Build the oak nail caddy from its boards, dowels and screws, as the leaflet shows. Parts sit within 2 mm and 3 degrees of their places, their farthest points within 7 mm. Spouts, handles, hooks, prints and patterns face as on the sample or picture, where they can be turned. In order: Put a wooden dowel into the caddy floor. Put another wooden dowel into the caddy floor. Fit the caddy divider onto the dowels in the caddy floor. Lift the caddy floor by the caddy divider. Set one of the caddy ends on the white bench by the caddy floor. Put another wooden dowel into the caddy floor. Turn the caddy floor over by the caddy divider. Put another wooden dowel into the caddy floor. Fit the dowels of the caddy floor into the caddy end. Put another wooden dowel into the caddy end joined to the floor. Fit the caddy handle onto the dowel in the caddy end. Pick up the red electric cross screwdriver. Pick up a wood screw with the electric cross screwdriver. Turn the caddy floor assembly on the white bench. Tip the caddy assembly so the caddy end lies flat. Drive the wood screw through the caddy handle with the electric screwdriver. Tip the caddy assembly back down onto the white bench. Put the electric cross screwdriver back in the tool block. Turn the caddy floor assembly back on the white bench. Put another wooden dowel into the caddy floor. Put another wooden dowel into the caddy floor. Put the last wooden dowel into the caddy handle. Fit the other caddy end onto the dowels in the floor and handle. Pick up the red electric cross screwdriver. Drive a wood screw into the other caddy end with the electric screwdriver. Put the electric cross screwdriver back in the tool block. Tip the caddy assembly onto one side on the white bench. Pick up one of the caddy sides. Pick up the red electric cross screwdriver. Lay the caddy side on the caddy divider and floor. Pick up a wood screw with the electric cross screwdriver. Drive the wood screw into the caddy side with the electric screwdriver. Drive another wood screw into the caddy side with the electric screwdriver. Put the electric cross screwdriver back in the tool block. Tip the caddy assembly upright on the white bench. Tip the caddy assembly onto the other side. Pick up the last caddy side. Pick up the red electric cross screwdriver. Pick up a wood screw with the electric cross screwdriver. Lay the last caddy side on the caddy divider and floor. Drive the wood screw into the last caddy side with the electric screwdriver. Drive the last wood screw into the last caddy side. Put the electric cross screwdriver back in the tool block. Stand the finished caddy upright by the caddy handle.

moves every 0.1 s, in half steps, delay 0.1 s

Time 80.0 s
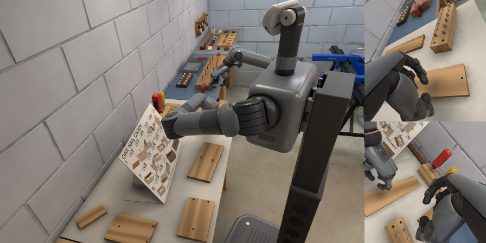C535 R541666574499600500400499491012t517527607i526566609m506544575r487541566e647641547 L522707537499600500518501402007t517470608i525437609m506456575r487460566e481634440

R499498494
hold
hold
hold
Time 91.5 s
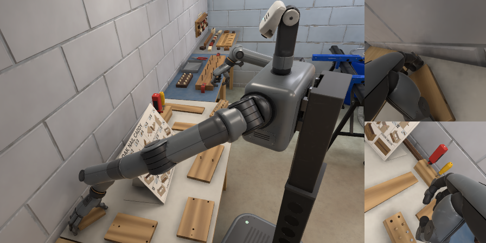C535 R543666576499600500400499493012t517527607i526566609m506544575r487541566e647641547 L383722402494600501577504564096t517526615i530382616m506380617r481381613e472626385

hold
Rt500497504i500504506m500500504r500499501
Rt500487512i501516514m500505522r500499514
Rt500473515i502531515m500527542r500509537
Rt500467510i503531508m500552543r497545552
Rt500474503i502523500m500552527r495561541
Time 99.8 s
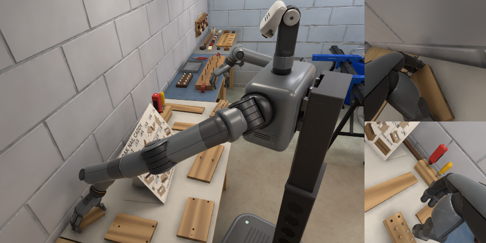C535 R543666576499600500400499493045t516516623i526578625m506578624r485578621e647641547 L383721402493600500576505564096t517518619i530389621m506390623r482397621e472626384

R495498497500498502500
R490496494501496504500
R482494484501490506500
R473490476501482512500
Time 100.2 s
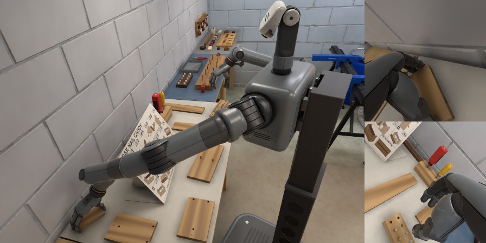C535 R542665575497600501400497491045t516516623i526578625m506578624r485578621e647642547 L383721402493600500576505564096t517518619i530389621m506390623r482397621e472626384

R466486469502476516500
R460484463503472520500
R455482460501470522500 L500504498
R455482462501468520500 L500502498
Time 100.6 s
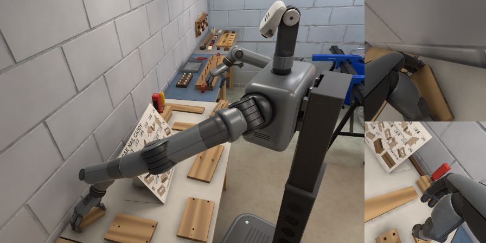C535 R535662569486599501404487474045t516516623i526578625m506578624r485578621e644645548 L383721402493600500576505564096t517518619i530389621m506390623r482397621e472626384

R456482463503470520500 L500498500
R457484461503470522500 L500490500t500493502i499513505m500508502
R457484461501470522500 L500476500
R458484463501470520500 L500460500
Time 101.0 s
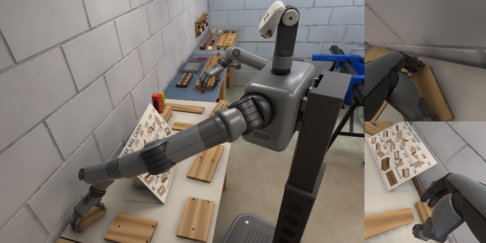C535 R525659560471596498416473452045t516516623i526578625m506578624r485578621e637649549 L383720402494600500577505564096t517517619i530389621m506390623r482397621e472625383

R460484464501470520500 L503444503501496498500
R460484463501470522500 L507432511505492495500i500504501m500511502r500501500
R458484463503470522500 L511420518508486492500i501499500r500502501
R458484463503470522500 L516410523510482489500
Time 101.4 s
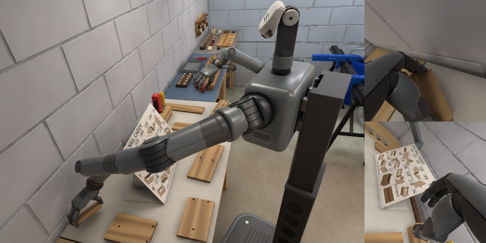C535 R514654550456589490437461433045t516516623i526578625m506578624r485578621e626654550 L384707403496600502574502568096t518516620i529399625m506388624r482397621e473616378

R458484465501470520500 L519406526511478487500
R456482465501470520500 L519404528513476486500
R456484463503470522500 L520404530513476485500
R456484463503470522500 L522402530513476485500
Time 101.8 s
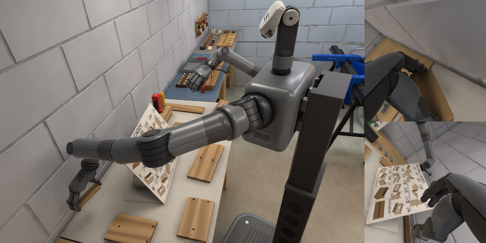C535 R504650542446581480462454420045t516516623i526578625m506578624r485578621e613657551 L389686409503599511561489579096t518516620i529398625m506388624r482398621e473607376

R456484463503470520500 L522402530513476485500t498495501i501500500
R456484463501470520500 L521402528513476485500
R456484463501470520500 L522404530513476485500i501499500
R456484465503470522500 L522404530513476486500
